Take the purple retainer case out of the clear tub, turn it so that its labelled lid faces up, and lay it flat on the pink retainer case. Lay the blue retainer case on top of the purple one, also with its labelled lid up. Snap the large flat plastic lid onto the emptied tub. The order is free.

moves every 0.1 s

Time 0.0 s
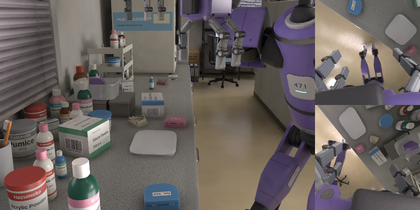C517 R487504513500600500436500577128e538466575 L527527429500600500436500577128e591479375

hold
R500501500 L500501500
Re500497501 Le500498500
Re499494502 L500501500e501495499
Re499492503 Le501492499
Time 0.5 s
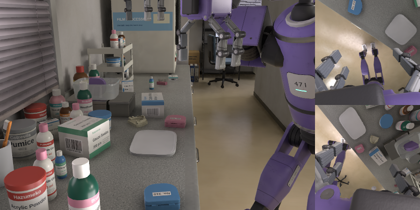C517 R487504513500600500436500577128e538465576 L527527429500600500436500577128e592478375

R500501500e499490504 Le501491499
Re498488505 Le501490499
Re498486505 Le501488500
Re498485505 Le502487500
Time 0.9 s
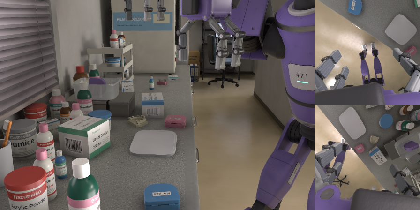C517 R487504513500600500436500577128e537460578 L527527429500600500436500577128e592473375

Re498485505 Le502486501
Re498486505 Le502486501
Re498487504 Le502488501
Re498489504 L500500500e502489502
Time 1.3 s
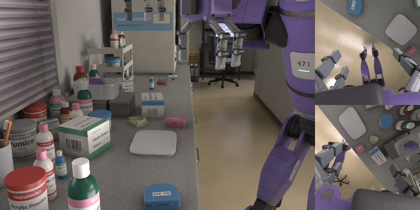C517 R487504513500600500436500577128e536454580 L527528429500600500436500577128e593467375

R500499500e498492503 L500499500e502491502
Re499494502 Le502493501
R500499500
hold
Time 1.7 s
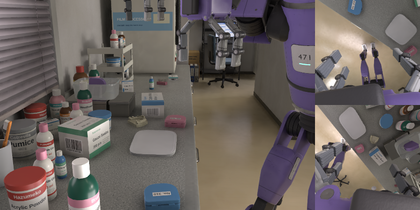C517 R487504513500600500436500577128e536451581 L527528429500600500436500577128e593464376

hold
hold
hold
hold
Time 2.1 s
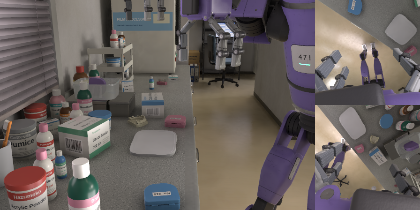C517 R487504513500600500436500577128e536451581 L528528429500600500436500577128e593465376

R493502502499499499493
R483505504499497498475
R469509507498495496500
R456512510496492495463
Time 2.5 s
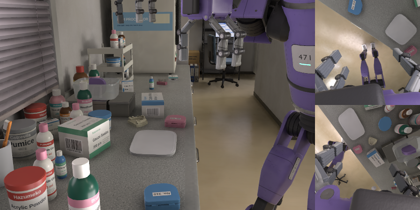C517 R477506515505600497432505573122e531455580 L528527429500600500436500577128e593464376

R447515514495491494500
R443517516494490494475
R443520519492490496500
R446522522490490498500
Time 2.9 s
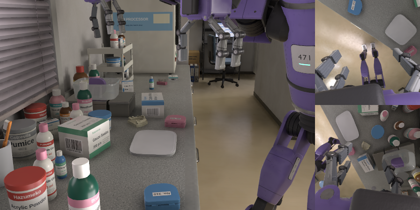C517 R453514523515598487423520560090e513477575 L527528429500600500436500577128e593464376

R451523526488489501500
R456526530485489503500
R463528537482488507500
R471528541480489511500
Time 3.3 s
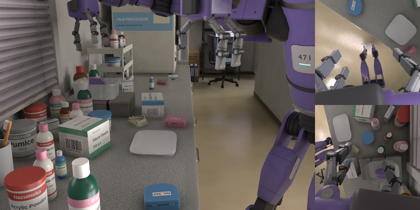C517 R435526537514592465412529539090e507488571 L527528428500600500436500577128e594464376

R483522538482492512500e515492518
R493516530486494512500e518485520
R497512525488495511500e516488516
R498513523489495510500e511497512
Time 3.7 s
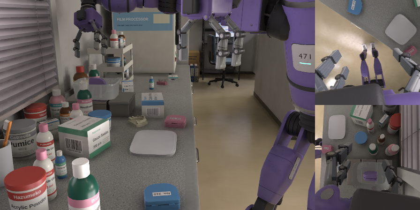C517 R432534550504584445405521524090e513486578 L528527429500600500436500577128e593464376

R498513522489496510500e509497510
R501512521490496509500
R503510519491497508500
R504511518492497508500
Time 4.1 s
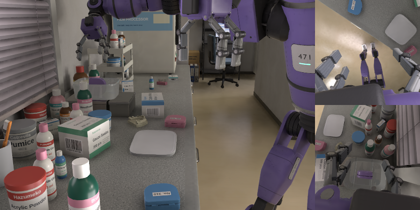C517 R433539559497575433402511516090e517486583 L528527429500600500436500577128e593464376

R504511518492497508500e507520514
R504513520490497509500e507532516
R505521524488496510500e507543512
R506524523489496510500e502544505
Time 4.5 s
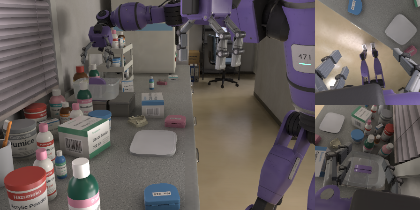C517 R435546568491563423401498510090e520499588 L528528429500600500436500577128e593464376

R504520513493497506500e501531501
R502513503497499503500e499515500 Le500501500
Re500507500
R499497498
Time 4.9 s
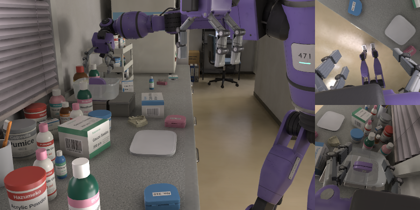C517 R436550570489558419401494509090e520507589 L527526429499600500436500577128e594463376

hold
hold
hold
hold
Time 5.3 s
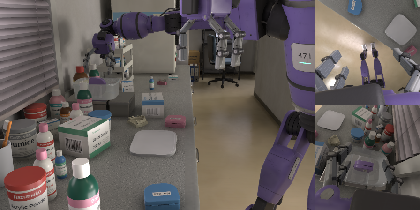C517 R436551570489558420401494509090e520508589 L527527429500600500436500577128e593464376

R500499499
hold
hold
R500507499
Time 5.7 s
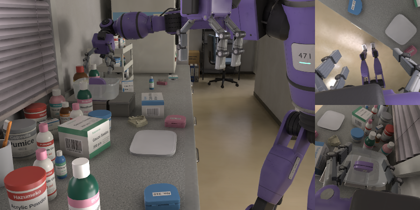C517 R436551570489559420401494509090e520508589 L527527429500600500436500577128e593464376

R500516499500500499500
R500525498501500499500
R500529497
R500523498
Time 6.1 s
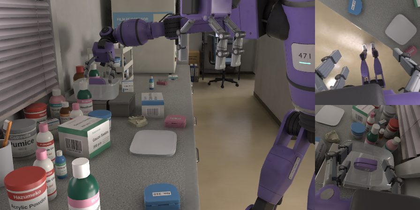C517 R436562569490559420400495508090e520513587 L527527429500600500436500577128e593464376

R500514499
R500505499
hold
R500500500
R500500500500500500465
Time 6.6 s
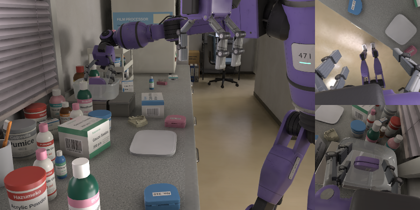C517 R436564569490559420401495509090e519515586 L527527429500600500436500577128e593464376

hold
hold
hold
hold
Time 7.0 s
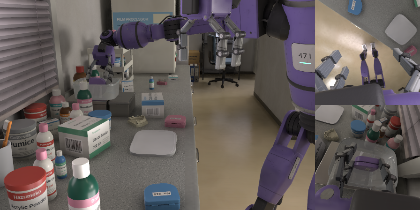C517 R436564569490559420401495509068e519515586 L527527429500600500436500577128e593464376

hold
hold
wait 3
R500501501
hold
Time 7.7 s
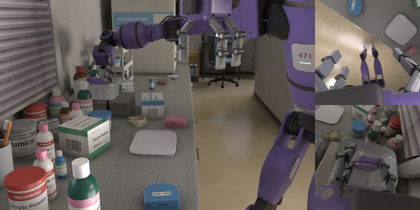C517 R436564569490559420401495509068e519515586 L528527429500600500436500577128e593464376

hold
R500495501
R500486501
R499472499
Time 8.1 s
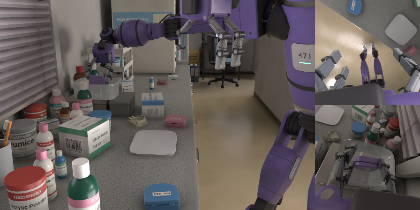C517 R436560569490559420401495509068e520514587 L527527429500600500436500577128e593464376

R500462498501500498500
R503460492503501493500e504479506
R506465485506502487500e501477503
R510475474511504477500
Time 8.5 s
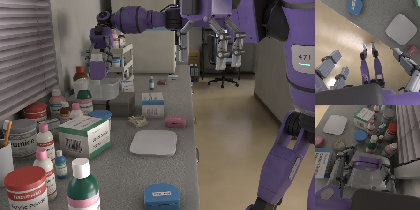C517 R437544565497566425401509512068e521504590 L528527429500600500436500577128e593465376

R513483464515505469500
R514492466516506470500
R512496472514506475500
R512498476513505478500
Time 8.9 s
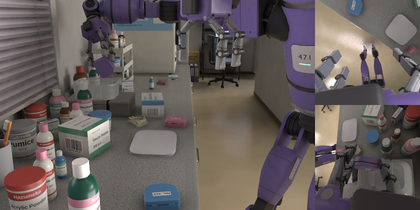C517 R443541550522577441415545527068e514495582 L527527428500600500436500577128e593465376

R517499472516506475500
R524503464522508469500
R529507462525510469500e484506478
R532510465525509474500e489498485
